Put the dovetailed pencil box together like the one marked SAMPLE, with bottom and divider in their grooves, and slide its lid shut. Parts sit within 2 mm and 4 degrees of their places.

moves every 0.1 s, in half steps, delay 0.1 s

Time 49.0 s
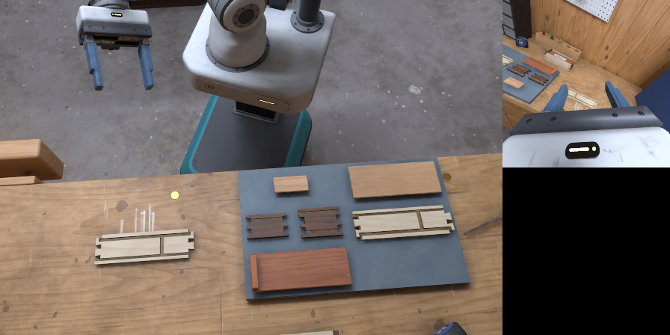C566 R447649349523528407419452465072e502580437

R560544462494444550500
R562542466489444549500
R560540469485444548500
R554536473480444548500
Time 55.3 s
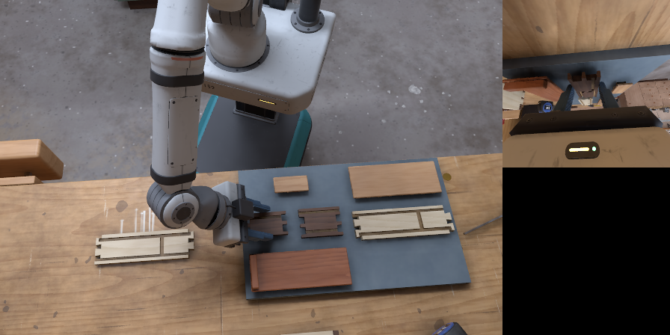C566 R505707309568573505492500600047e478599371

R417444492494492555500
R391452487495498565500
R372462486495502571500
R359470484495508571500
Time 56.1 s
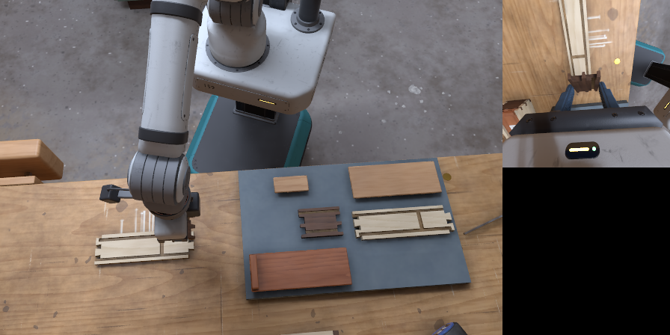C566 R460691304490599502495497600047e481591385

R356508484495506565500
R372520486496500559500
R389534486497496552500
R418544490497492542500
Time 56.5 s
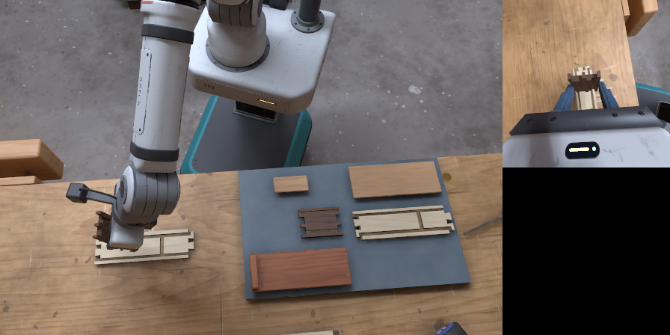C566 R431692301448586500500500600047e478594379

R445546494500490530500
R471538499501492518500
R487530501
hold
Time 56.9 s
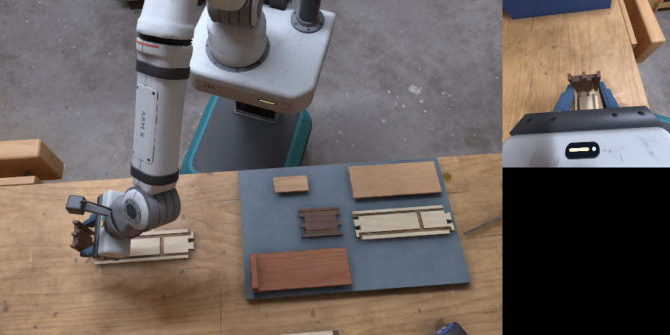C566 R418700300430572497495500600047e476599372

hold
hold
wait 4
R502502501
R504504501
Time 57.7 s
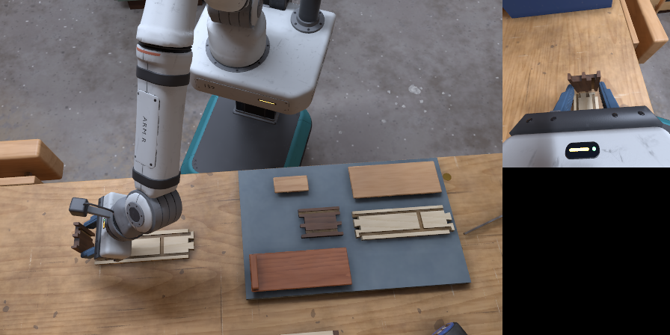C566 R417702300430571496494500600047e475600371

R509504501
R510504503499502502500
R509506501
R506510502
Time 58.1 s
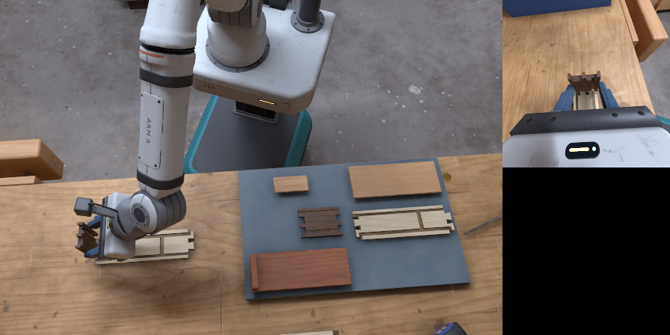C566 R419703300429571496495500600047e476600371

R504512501
R502512501
R500512500
R500512500
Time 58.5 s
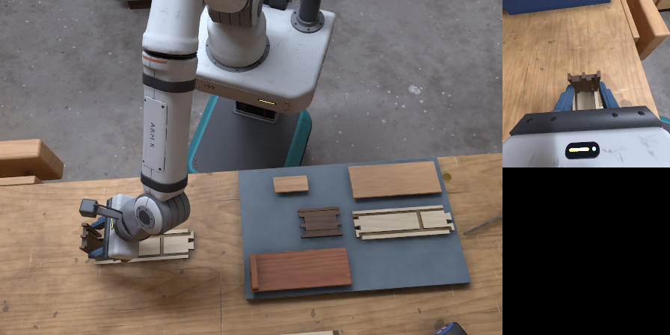C566 R420706300429571496495500600047e476601369

R500512500
R500512500
R499512502
R499510502
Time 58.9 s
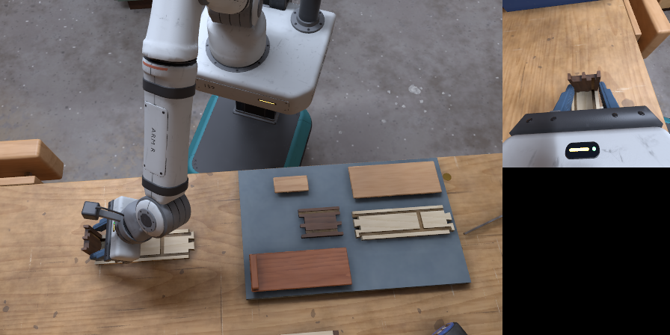C566 R420708300429570496495500600047e476602368

R500500500
hold
hold
hold
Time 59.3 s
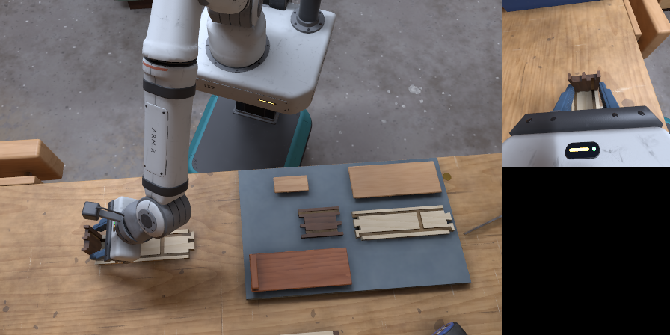C566 R420708300429570496495500600047e476602368

hold
hold
R499500502500500500521
hold
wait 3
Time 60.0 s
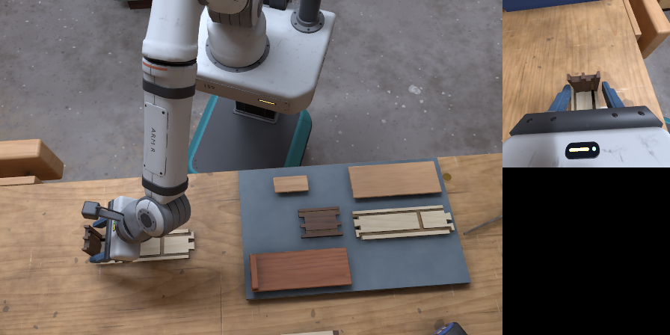C566 R420708300429570496495500600059e476602368

hold
hold
hold
hold
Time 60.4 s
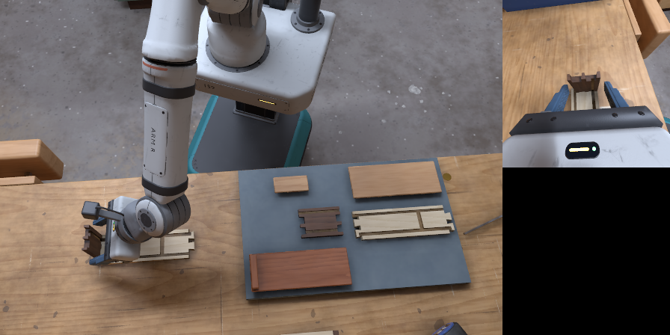C566 R420708300429570496495500600068e476602368

R507494500
R514486501
R523476502496506499500
R532472504488512499492
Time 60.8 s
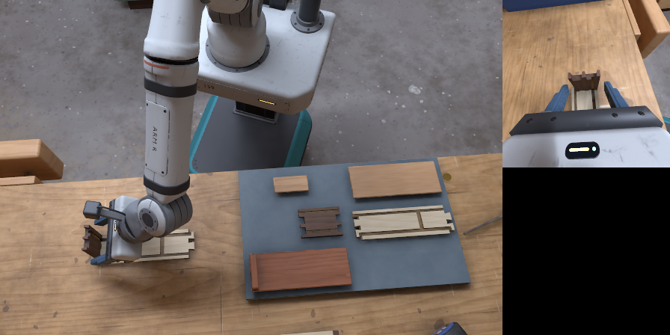C566 R421707300429570496495500600068e477602369

R541470505478522499500
R547470507470532498500
R550474509461542496500
R552480513456548495500
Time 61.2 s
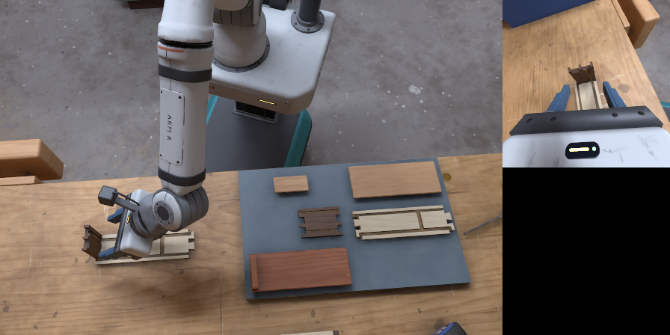C566 R429701301429570497510514598060e481598372

R555488516454550496500
R559492518454552496500
R561494517454552496500
R565496520455552494500
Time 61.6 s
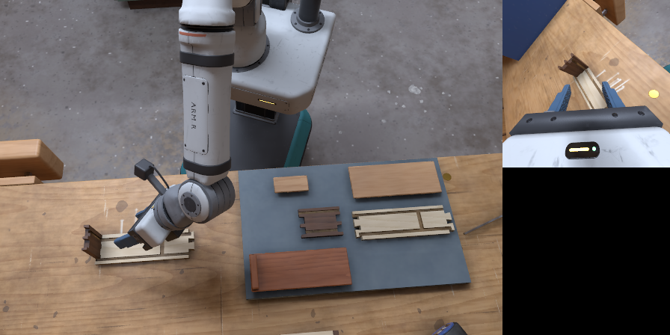C566 R439698304430571498538540583060e486595376

R566498521455552497500
R568500522455552497500
R570502523455552497500
R571502525455552497500
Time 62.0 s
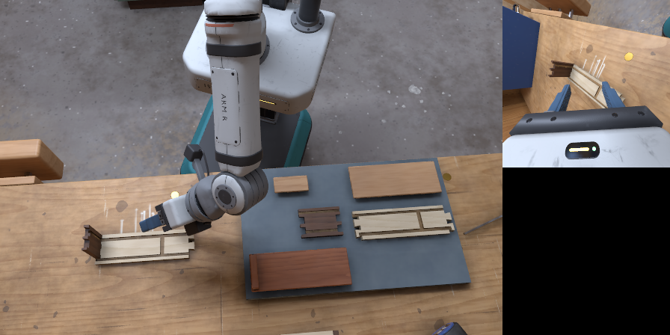C566 R454697308431572500566563541060e492594378

R574504524456552500500
R576506525456552500500
R577506526456550500500
R577506526456550500500
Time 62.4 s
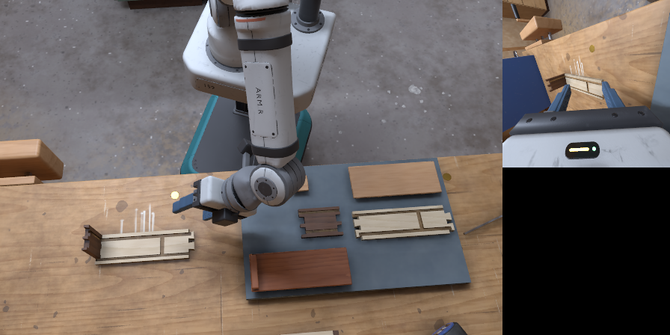C566 R469698313431572502572569494060e498593380

R580506526454550501500
R582508527454550501500
R583508528454548501500
R585508530454546501500
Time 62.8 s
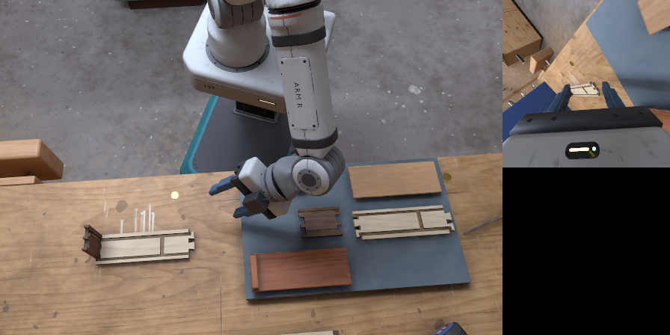C566 R486700318431572502561560448060e506593382

R588508529453546500500
R592508530453546500500
R596506531452544502500
R598506532453542500500
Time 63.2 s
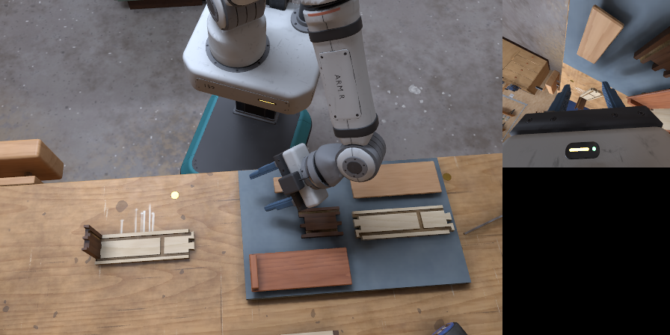C566 R504701324430571500538537415060e514594383

R593504528456538500500
R581504524462532497500
R561504517472522497500
R541502512481514499500
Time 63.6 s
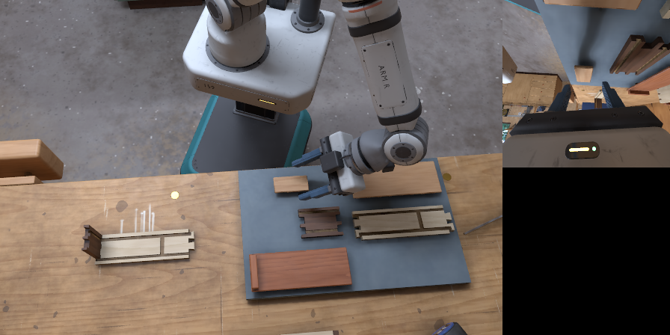C566 R523702330429570497513508401060e524597386

R518500506
R506500502
hold
hold
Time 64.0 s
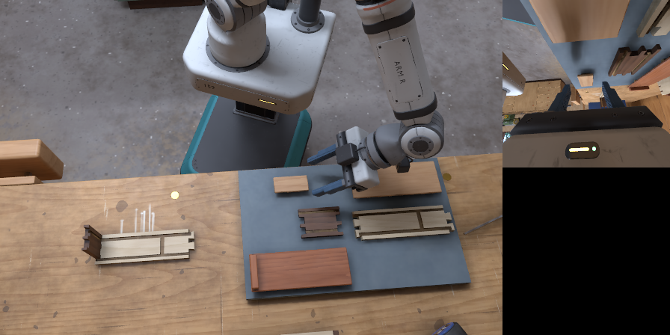C566 R528702332429570495507500400060e527597386

hold
hold
R500500500498500499500
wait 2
R490506500
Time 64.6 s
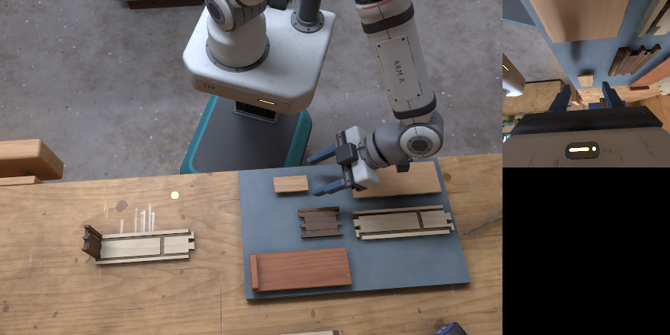C566 R528702332429571495507499400060e526597387

R481516499
R473524500
R471526499
R477524501
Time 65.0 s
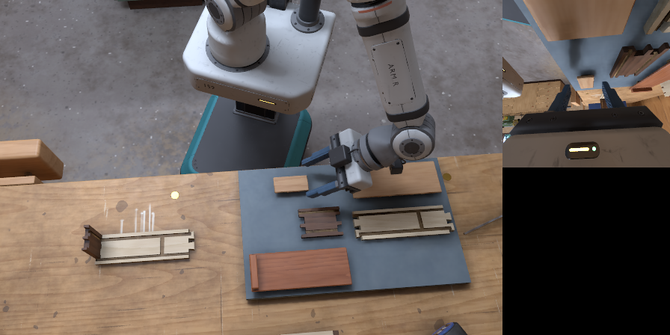C566 R525705332429571495507499400060e526597386

R486520499
R493514500
R496508499
R497504500
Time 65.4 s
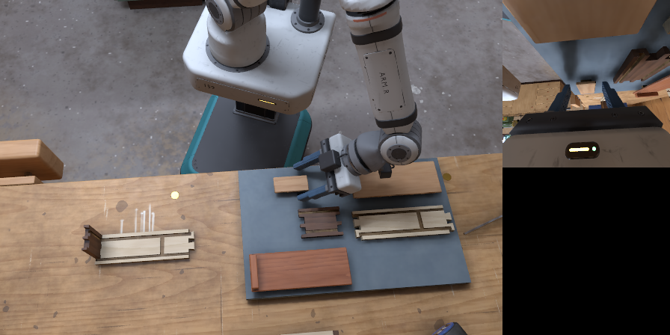C566 R522710331429571495507499400060e526599384

hold
hold
R500500500500502500460
R500500500500502500460
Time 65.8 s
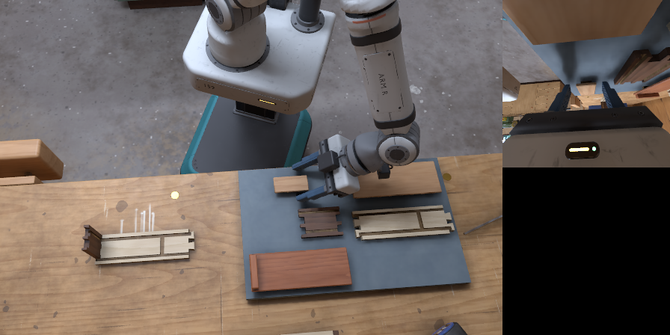C566 R521710331429571495507499400060e526599383

R500500500500500500460
R500500500500498500460
R500500500500500500460
R500500500500500500465
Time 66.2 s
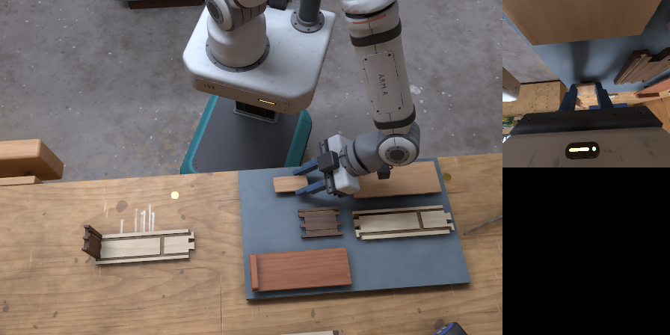C566 R521710331429571495506499400034e526599383

hold
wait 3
R499492502
R497480500504502498500
R490464497509506491500
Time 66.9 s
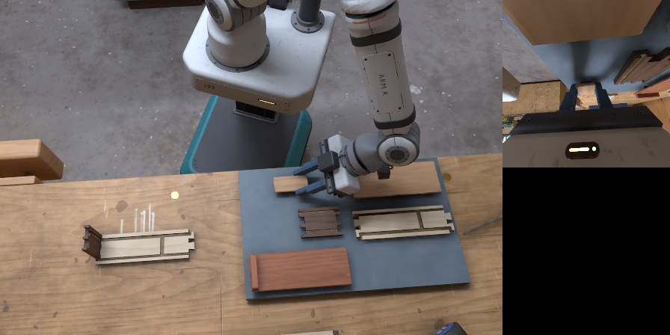C566 R521710331429571495506499400033e526599383

R480452493513510485500
R461444489522516474500
R444442482526522464500
R426450473529526454500
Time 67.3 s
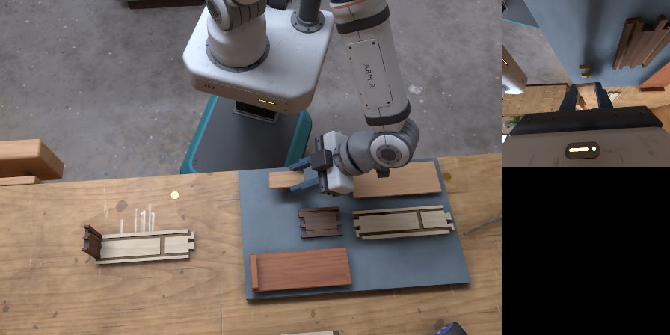C566 R517701330438578507500509400033e517594386

R415460468526526450500
R408468463522522446500
R405474461516520445500
R403480457507518443500
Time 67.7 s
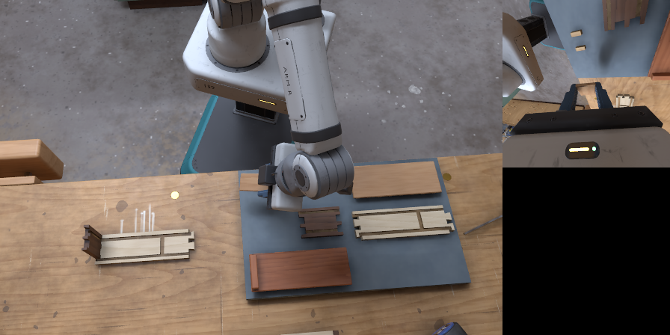C566 R501692324471591531490529405033e500591384

R401486453500514443500
R402490451492510443500
R402496451486508441500
R406504449478504442500
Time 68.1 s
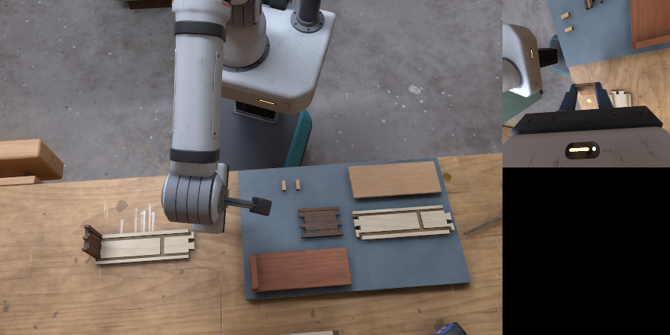C566 R481689315514593533493534406033e483594379

R409512451472502443500
R421522455470500446500
R434532462469498450500
R454540471472498460500
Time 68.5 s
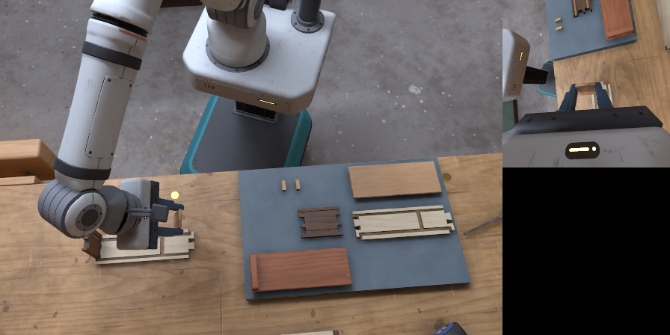C566 R462691305552584516502517402033e465601373

R470540483478500472500
R487532493487500483500
R497522498493500493500
hold
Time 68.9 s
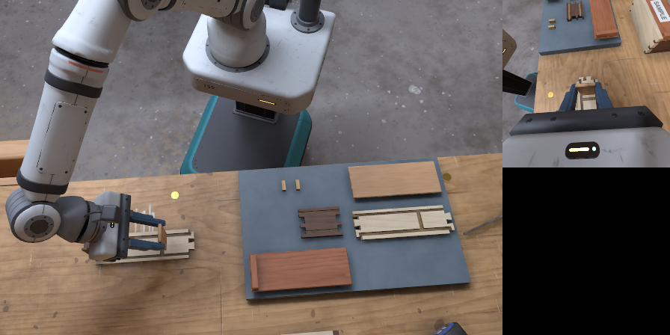C566 R455698301569572504505501400033e454609368

R500504500500500500500
hold
hold
hold
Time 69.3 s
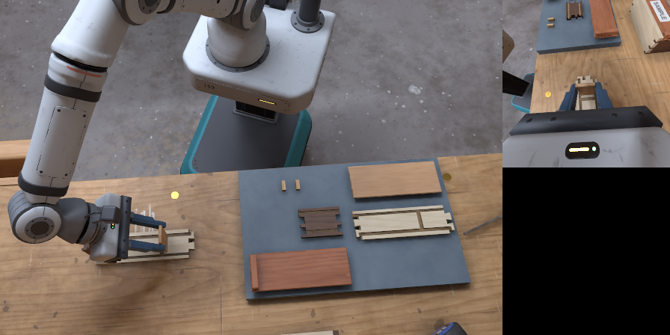C566 R455700300570571503505500400033e454610368

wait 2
R499500502
R494500501
R493502500
R488502499500498500500
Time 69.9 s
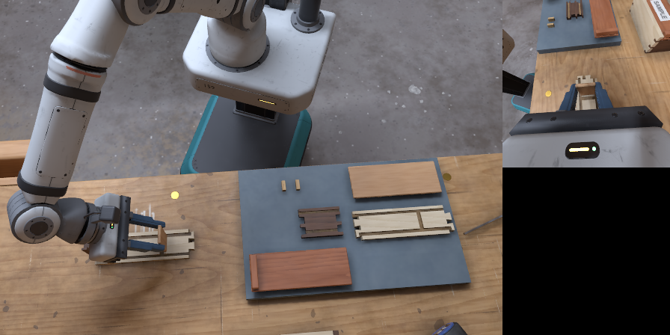C566 R454700301570571503505500400033e453610368

R488502499
R491504499
R496510499
R497512500
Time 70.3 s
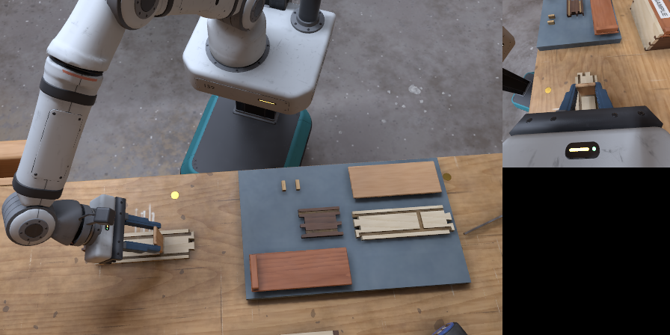C566 R452701300570571504506500400033e452611367

R499512502
R502512501
R502512501
R500510500
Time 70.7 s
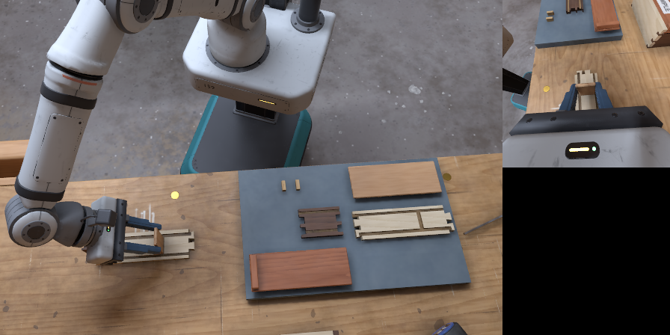C566 R452704300570571504506500400033e452612366

R500500500
hold
hold
hold
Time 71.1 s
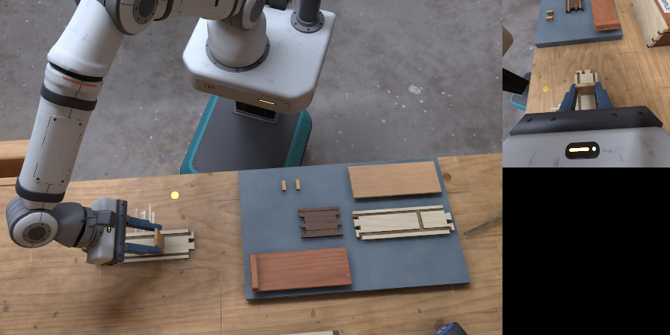C566 R452704300570571504506500400033e451613366

hold
hold
hold
R497500500
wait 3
R498500499500500500527
hold
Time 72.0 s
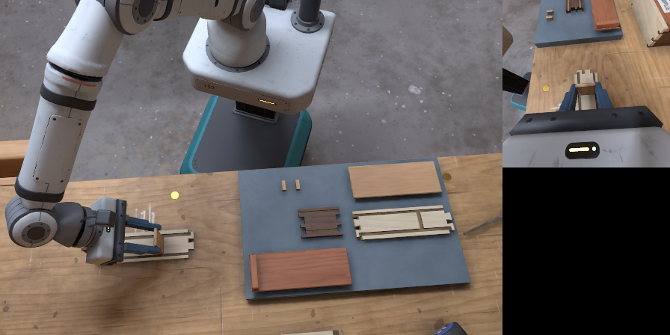C566 R452704300570571504506500400033e451613366

hold
hold
hold
hold
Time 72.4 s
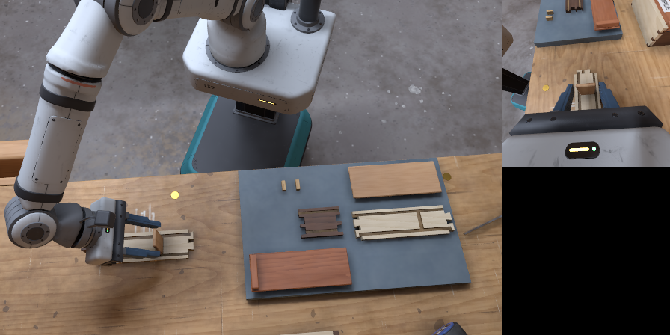C566 R452704300570571504506500400052e451613366

hold
hold
hold
hold
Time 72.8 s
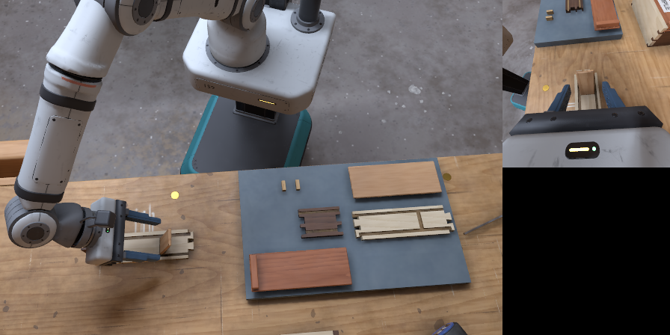C566 R452704300570571504506500400060e451613366

hold
hold
hold
hold
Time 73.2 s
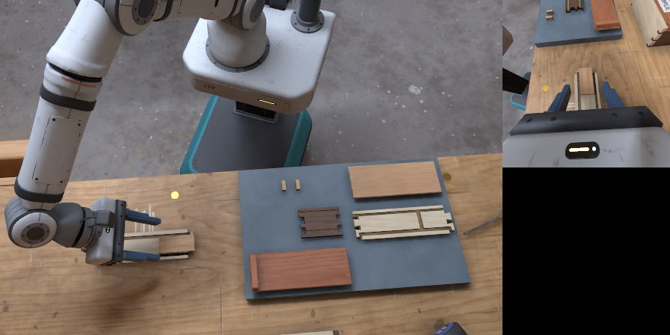C566 R452704300570571504506500400060e451613366

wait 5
R502494501502500504500
R500488503504498508489
R500482503510498520500
R499480504515498533500
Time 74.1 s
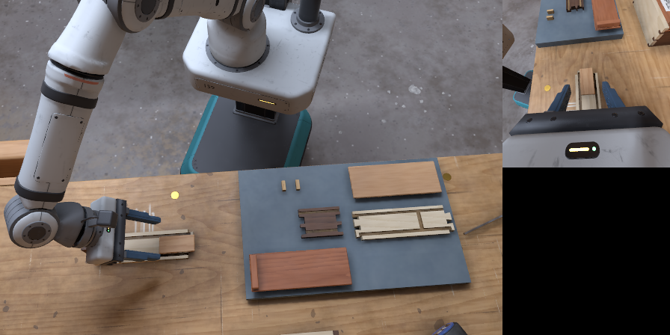C566 R452702301567574506507502400060e452612366

R502484504519500549500
R505488506522500558500
R508498506522500565500
R511504505519500569500
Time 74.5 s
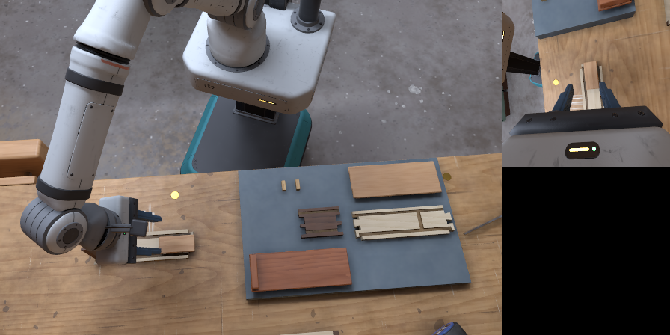C566 R452700302543589516504516401049e461606368

R514510505514498569500
R515512503508496570500
R518514503500494572500
R523516502493490571500
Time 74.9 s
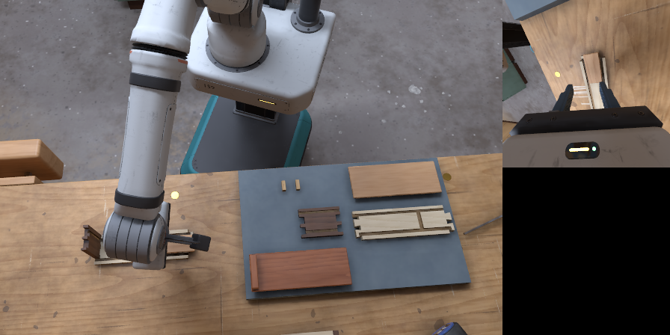C566 R455702302490596527492526404049e475603367

R530516500486484567500
R532518496481480563500
R534518495477476552500
R534514495475476541500
